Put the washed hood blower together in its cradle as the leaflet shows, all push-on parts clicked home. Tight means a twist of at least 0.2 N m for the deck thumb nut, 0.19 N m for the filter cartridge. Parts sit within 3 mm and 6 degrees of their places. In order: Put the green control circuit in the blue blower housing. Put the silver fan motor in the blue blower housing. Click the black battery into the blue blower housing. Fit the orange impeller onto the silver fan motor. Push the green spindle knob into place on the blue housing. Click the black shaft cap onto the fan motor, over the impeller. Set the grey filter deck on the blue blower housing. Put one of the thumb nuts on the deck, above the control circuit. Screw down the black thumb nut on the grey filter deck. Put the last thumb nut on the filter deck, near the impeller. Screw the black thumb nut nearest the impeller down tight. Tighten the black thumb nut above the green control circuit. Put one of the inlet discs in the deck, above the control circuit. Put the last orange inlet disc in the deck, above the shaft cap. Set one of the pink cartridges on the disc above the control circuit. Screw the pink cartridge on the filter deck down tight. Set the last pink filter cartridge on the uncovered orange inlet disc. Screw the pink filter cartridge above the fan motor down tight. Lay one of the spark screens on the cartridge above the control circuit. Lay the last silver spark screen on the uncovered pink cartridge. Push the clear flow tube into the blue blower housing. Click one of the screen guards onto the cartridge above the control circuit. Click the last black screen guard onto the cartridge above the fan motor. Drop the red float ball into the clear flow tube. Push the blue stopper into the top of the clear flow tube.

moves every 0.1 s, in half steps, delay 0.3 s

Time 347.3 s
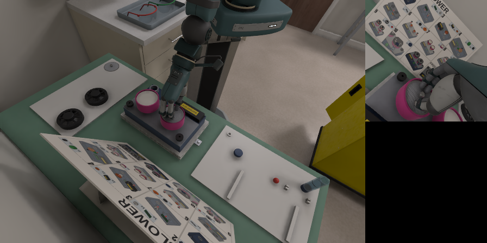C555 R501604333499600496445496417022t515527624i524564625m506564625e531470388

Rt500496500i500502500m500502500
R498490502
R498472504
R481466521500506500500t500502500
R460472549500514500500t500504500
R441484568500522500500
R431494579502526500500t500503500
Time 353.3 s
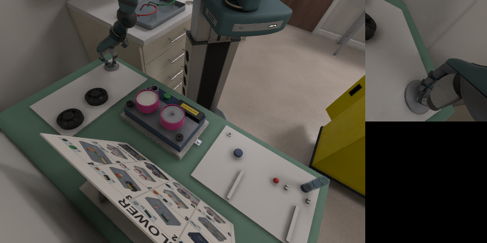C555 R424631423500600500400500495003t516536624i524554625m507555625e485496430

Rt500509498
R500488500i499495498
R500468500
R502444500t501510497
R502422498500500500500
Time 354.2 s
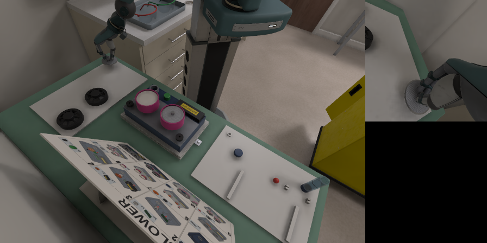C555 R425619423500600500400500495003t515536625i524553625m507555626e490487430

R555454422500482500500
R559476414500478500500
R563492408500476498500
R566498406500476498500
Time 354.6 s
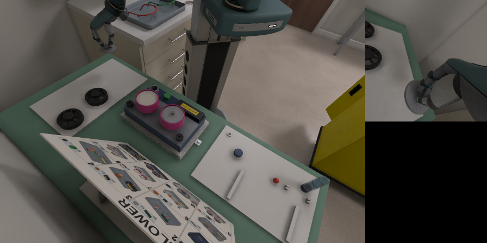C555 R432599413500600500401500487003t516536624i524553625m507555626e506470425

R568500404500476500500
R568500404498474500500
R568502404500474498500
R568502404500474498500
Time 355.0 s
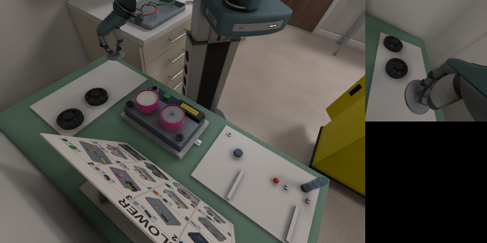C555 R446597394500600501405500470003t516537624i524553625m506555626e513467417

R568500402498474500500
R568500402498472500500
R565502408500474498500
R561502414500476498500
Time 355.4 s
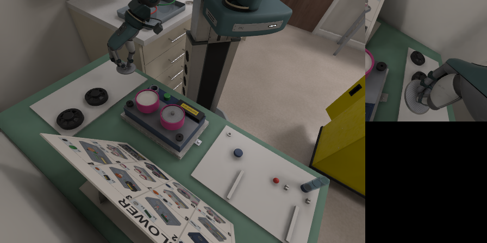C555 R460597375500600501412500452002t516537624i524553625m506555626e519466409

R555502424498478500500
R546502438498482500500
R532508457500488500500
R517516477
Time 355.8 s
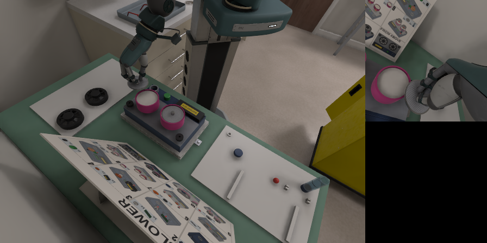C555 R471597359500600501422501438002t516537624i524553625m506555626e522466404

R508514490
R504506496498500500500
hold
hold
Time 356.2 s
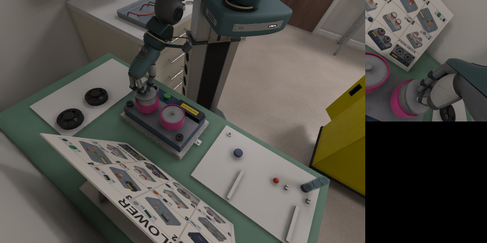C555 R478600350500600501428500431002t516537624i524553625m506555626e524467398

R500500498
R500500498500498500500
R502502496502496502500
R502504498
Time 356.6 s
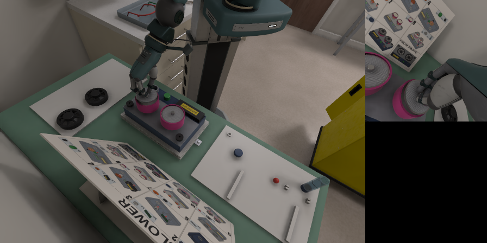C555 R478600350500600500428500431002t516537624i524553625m506555626e523467398

R500508498
R500510500
R500510500
R500510500
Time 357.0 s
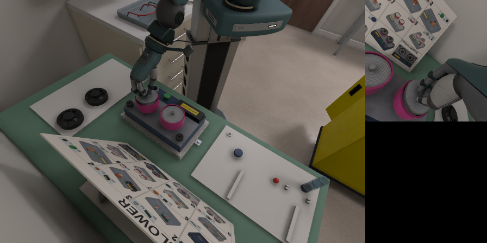C555 R478601349499600501429500429002t516537624i524553625m506555626e523468398

R500508500
R500508500
hold
hold
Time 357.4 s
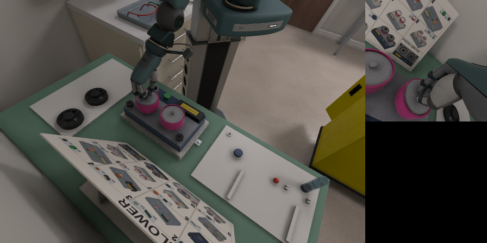C555 R478603349499600501429500429002t516537624i524553625m506555626e522469396

hold
Rt501507498i499498499m500496498
Rt500502499i500499499m500499499
Rt500499500i500501500m500501500
Rt500497500i500503500m500503500
Rt500495500i500505500m500505500
Rt500493500i500510500m500508500
Rt500495500
